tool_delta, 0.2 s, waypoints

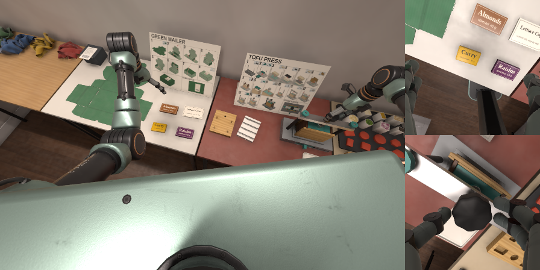R 595 604 352, 0 100 0, 93 0 36, 53, tips 0 -36 146, 12 34 146, -12 35 147. L -253 567 452, 0 100 0, 99 0 11, 126, tips 0 75 145, 12 -74 147, -12 -74 147. Base. Camera 832, 0 92 39, 100 0 0

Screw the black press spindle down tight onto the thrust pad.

R499500500500500443501t500499500i500501501m500500500 L500500500 B500500500
